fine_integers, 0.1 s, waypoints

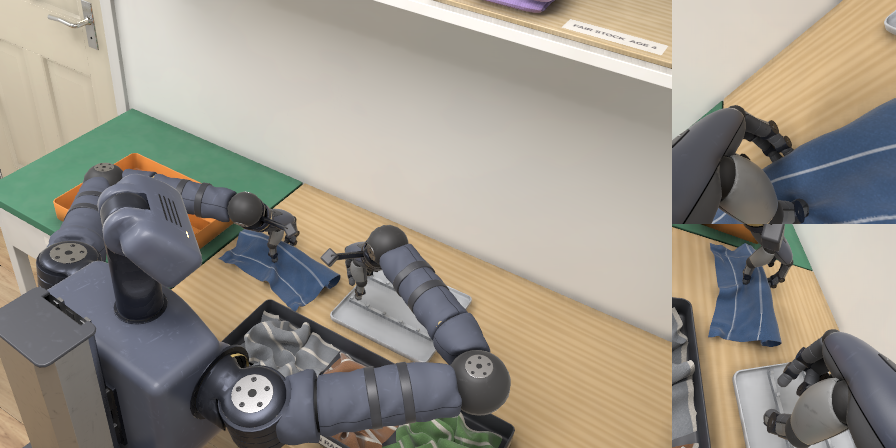R 488 -107 143, 0 0 -100, 60 80 0, 14, tips 15 26 125, 15 67 125, 6 43 74, -10 40 66, -21 39 59. L 574 159 39, 8 0 -100, -99 -10 -8, 38, tips 14 -13 124, 24 -65 126, 6 -68 126, -10 -42 56, -22 -42 51. Camera -437 -707 1183, 64 45 -62, 61 -79 5
48794,-10705,14308,-9944,-29785,-34,1448,1478,2594,12459,1540,6749,12549,634,4336,7405,-958,4031,6602,-2131,3860,5909,57414,15924,3920,-22919,20661,-835,3835,1408,-1297,12425,2400,-6482,12551,640,-6781,12565,-1034,-4247,5612,-2197,-4198,5102

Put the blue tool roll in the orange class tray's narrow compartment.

48747,-10615,14351,-9944,-29788,-32,1523,1495,2595,12464,1588,6764,12543,630,4349,7394,-965,3947,6509,-2084,3865,5826,57414,15924,4720,-22776,20531,-1112,2362,1610,-3676,12022,2214,-5360,12186,624,-5665,12149,-1053,-4268,5595,-2140,-4162,5091
